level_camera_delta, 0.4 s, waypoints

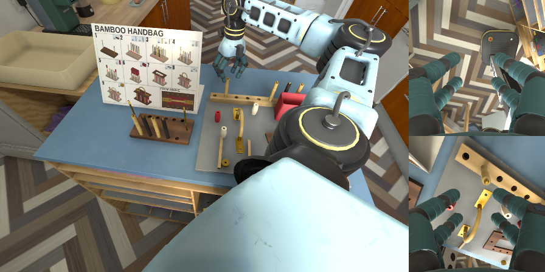R 89 404 569, -1 100 -2, 90 1 43, 40, tips 18 -28 131, 19 28 131, -19 28 131, -19 -28 131. L -402 196 -105, 0 100 0, 63 0 77, 40, tips 19 28 131, 19 -28 131, -19 -28 131, -19 28 131. Base. Head -51 54. Camera 566, 0 81 58, 100 0 0

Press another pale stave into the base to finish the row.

R511522511501502499501i500500500m500500500r500500500 L500500500500500500501t500499500i500501500m500501500r500499500 B500500500
